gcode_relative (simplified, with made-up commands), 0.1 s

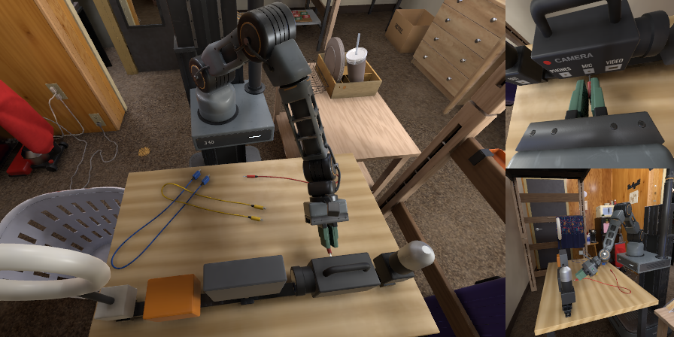R 620 231 83, 84 -4 -54, -5 -100 0, 9. Base. Camera 785 2 667, -59 11 -80, 18 98 0

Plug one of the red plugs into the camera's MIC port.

G91 G1 X2.5 Y-0.5 Z-0.1 A0.0 B0.0 C0.0 S0.0
